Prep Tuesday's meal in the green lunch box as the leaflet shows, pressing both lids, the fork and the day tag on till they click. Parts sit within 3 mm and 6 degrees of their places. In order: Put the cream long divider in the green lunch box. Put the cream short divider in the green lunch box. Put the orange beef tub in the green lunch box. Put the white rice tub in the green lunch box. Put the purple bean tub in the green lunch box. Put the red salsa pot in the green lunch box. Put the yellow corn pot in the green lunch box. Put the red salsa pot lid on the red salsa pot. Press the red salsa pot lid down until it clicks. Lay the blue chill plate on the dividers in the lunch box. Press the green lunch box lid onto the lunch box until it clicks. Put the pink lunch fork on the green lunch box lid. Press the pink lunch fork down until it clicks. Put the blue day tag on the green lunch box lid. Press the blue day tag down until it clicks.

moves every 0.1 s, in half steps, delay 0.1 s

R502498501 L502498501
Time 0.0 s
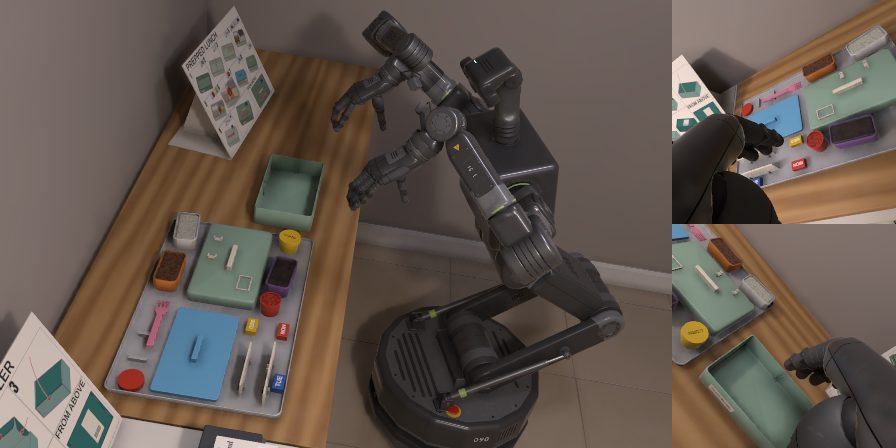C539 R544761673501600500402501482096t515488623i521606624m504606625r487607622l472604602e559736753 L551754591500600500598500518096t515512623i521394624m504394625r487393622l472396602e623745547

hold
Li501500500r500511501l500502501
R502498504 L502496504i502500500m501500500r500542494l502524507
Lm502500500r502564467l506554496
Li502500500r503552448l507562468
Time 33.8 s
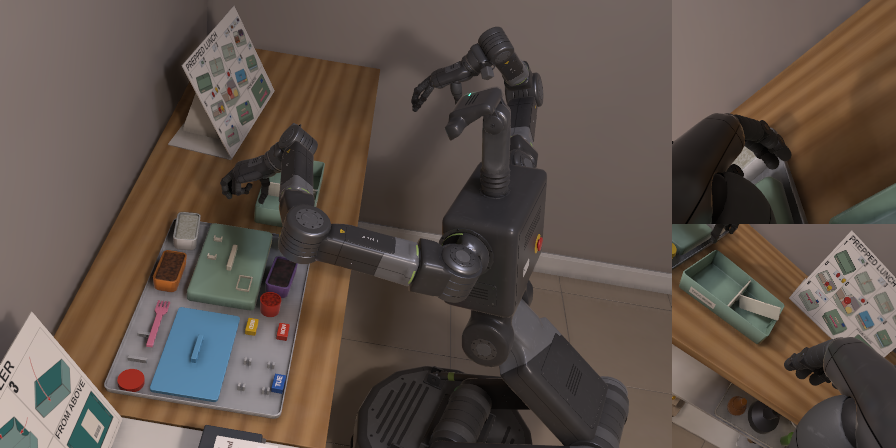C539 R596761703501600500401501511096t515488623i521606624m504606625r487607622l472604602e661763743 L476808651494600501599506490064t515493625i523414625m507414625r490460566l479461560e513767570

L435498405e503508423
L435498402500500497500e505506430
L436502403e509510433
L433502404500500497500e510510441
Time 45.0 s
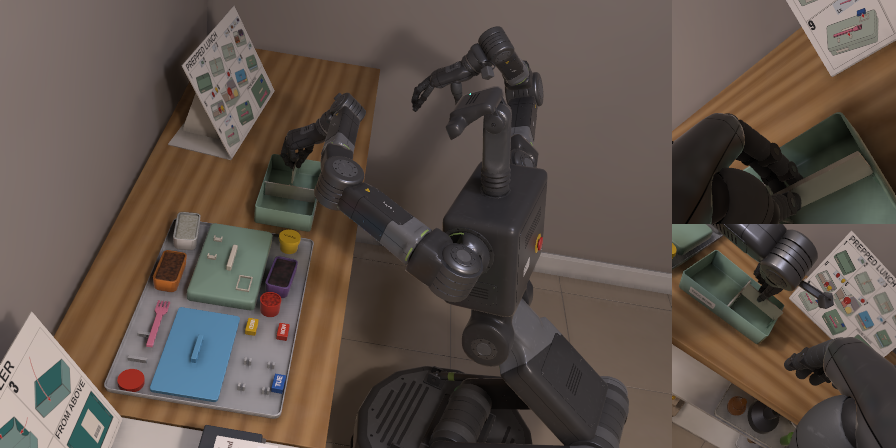C539 R596761703500600500401500511096t515488623i521606624m504606625r487607622l472604602e661762743 L508810696494600501600506496000t514460625i524447626m506445625r489457556l478458551e531765615

L501516496e497502498
L501524496
L501532496
L501536496
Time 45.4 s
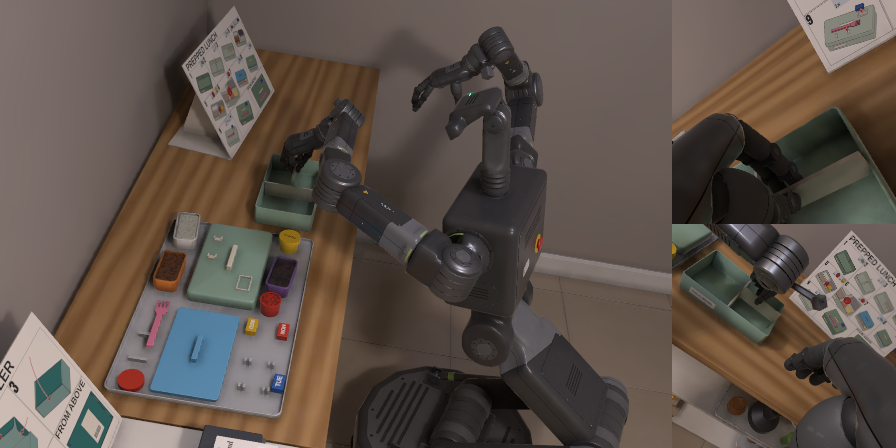C539 R596761703501600500401500511096t515488623i521606624m504606625r487607622l472604602e661763743 L508814696494600503600506496000t514460625i524447626m506445625r489457556l478458551e530766614

L501532496
L502522497
Le500516503
L501502498
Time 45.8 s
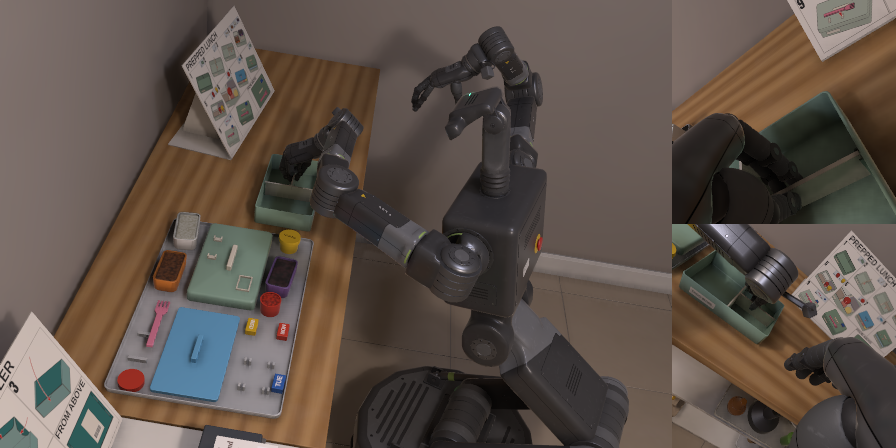C539 R596761703500600500401500511096t515488623i521606624m504606625r487607622l472604602e661762743 L508821696494600503600506497000t514460625i524447626m506445625r489457556l478458551e529770614

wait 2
Lt503483494i497509496m500508496
Lt501494498i499503499m500503499
Lt500501500i500499500m500499500
Lt500501500i500499500
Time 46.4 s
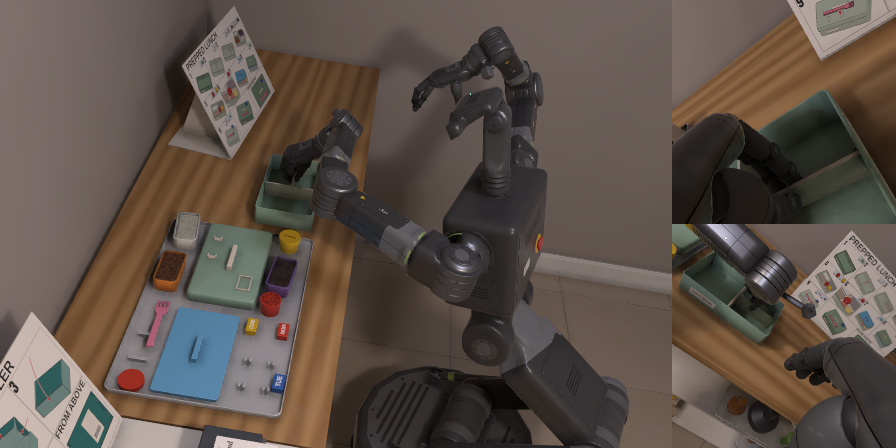C539 R596761703501600500401500511096t515488623i521606624m504606625r487607622l472604602e661762743 L508821696494600503600507497000t514461625i524447626m506445625r489457556l478458551e529772614

Lt500501500i500498500m500498500
Lt500502500i500498500m500497500
Lt500505500i500492500m500494500r500501502l500501501
L501496496t501510500i500489500m500490500r501503503l501502504
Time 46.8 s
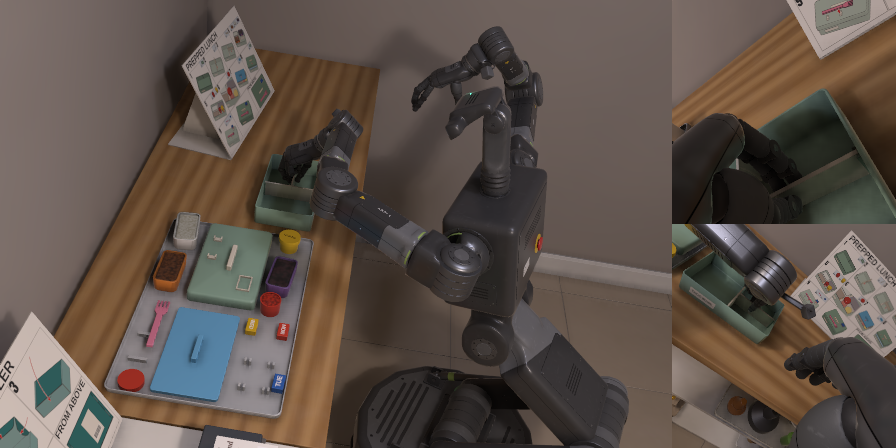C539 R596761703501600500401501511096t515488623i521606624m504606625r487607622l472604602e661762743 L508821696494600503600506497005t514463625i524444626m506442626r489458556l478458551e529772614

Lt501514500i500485500m500486500r500502506l500501503
Lt501517500i500484500m500483500r500501504l501502505
Lt500518500i500483500m500482500r500500503l500500503
Lt500516499i500484499m500484499r500499504l500500503
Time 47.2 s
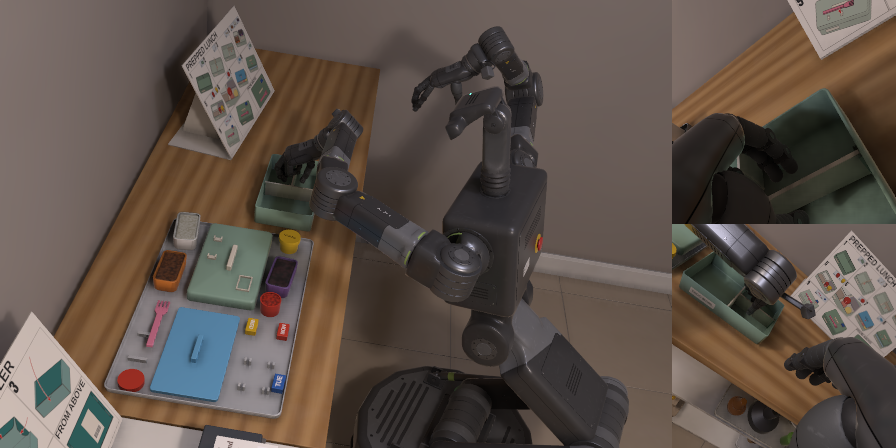C539 R596761703500600500401500511096t515488623i521606624m504606625r487607622l472604602e661762743 L508821696494600503600506497038t515479625i524427626m506425626r490460561l478460556e529772614

Lm500491499l500500502
Lm500497500r500499503
Lr500500502
Lt500501500l501500501
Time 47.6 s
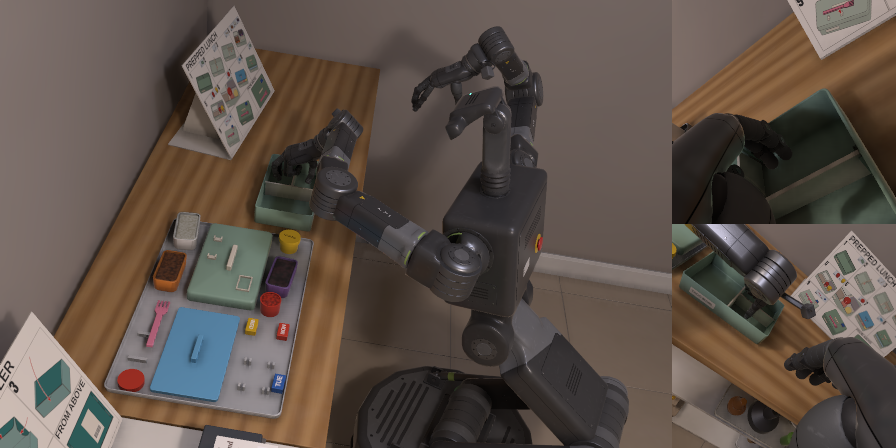C539 R596761703500600500401500511096t515488623i521606624m504606625r487607622l472604602e661762743 L508821696494600503600506497064t515492624i524413625m506414625r490459565l478460558e529772614

L501492498
L500470497
L497448490l500501501
L478438465
L461444438500502497500
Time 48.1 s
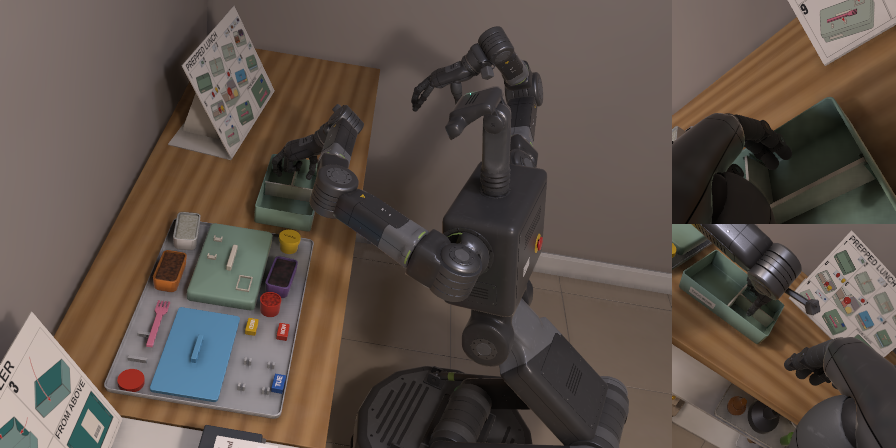C539 R596761703501600500401500511096t515488623i521606624m504606625r487607622l472604602e661762743 L507816696494600503600507497064t515493624i524413625m506414625r490459566l479460559e529769613

L443464415e456480420
L435484405e455492412
L435496402498502499500e460498408
L435498405e467502408
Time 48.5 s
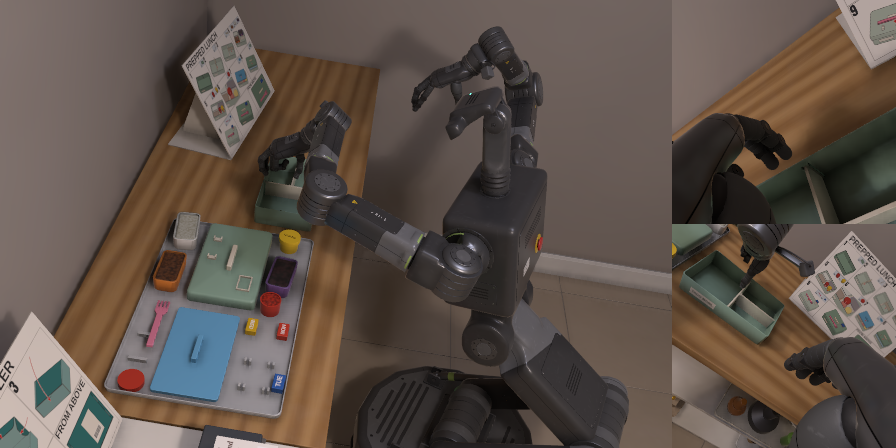C539 R596761703501600500401500511096t515488623i521606624m504606625r487607622l472604602e661762743 L497808680495600502600505496064t515493624i524413625m506414625r490459566l478461560e520765598

L436496403500502497500e473502407
L436498403e479506409
L435498402500502497500e485504411
L433496404
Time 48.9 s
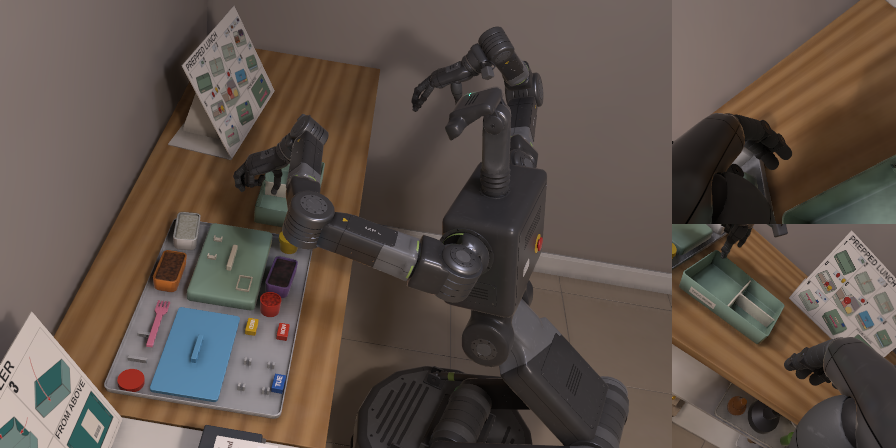C539 R596761703500600500401500511096t515488623i521606624m504606625r487607622l472604602e661763743 L483809661496600502600504494064t515493624i524413625m506414625r490459566l478461560e514766578

L435498402498502499500
L436498403498502499500
L436500403e503506426
L436500403498502499500e506504433
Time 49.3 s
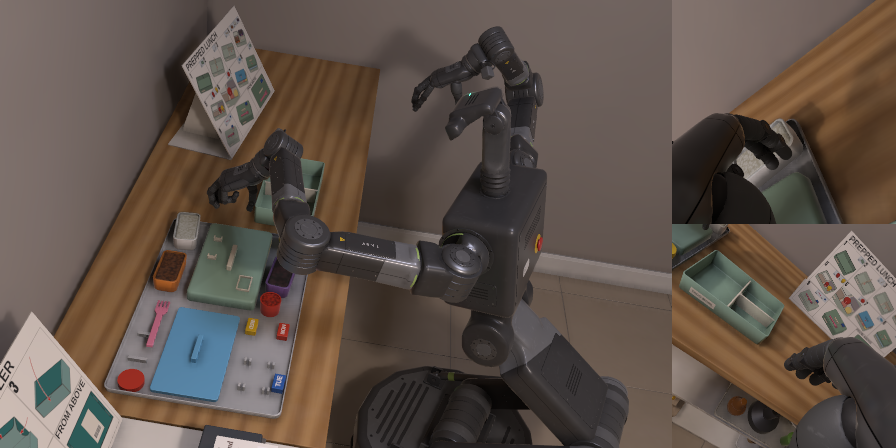C539 R596761703500600500401500511096t515488623i521606624m504606625r487607622l472604602e662763743 L469808641497600501600503493064t515493624i524413625m506414625r490459566l478461560e513768561

L433500401e508506437
L435498402500502497500
L435500402
L433500404
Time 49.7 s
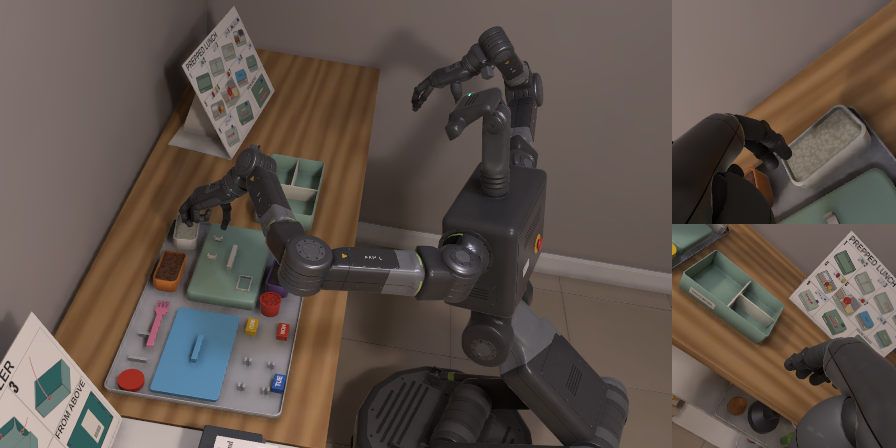C539 R596761703500600500401500511096t515488623i521606624m504606625r487607622l472604602e661763743 L456809621499600500600501491064t515493624i524413625m506414625r490459566l478461560e515769547

L435502405500502500500
L440502411498502499500e509504470
L457510433e507502480
L473518459500500500500
